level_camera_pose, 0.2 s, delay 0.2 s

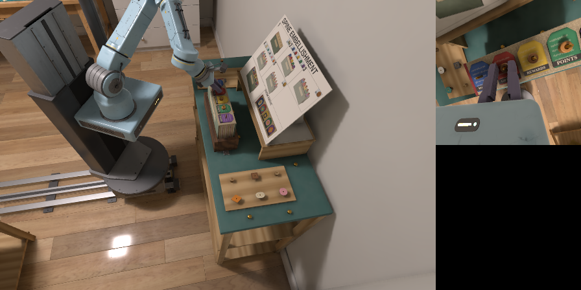R 28 690 729, 64 77 0, 1 -1 -100, 18. Base. Camera 1670, 3 83 55, 100 -4 0
R507672432564577500501499400018 B500500500

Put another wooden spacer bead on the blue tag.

R507671432564577500501500400029
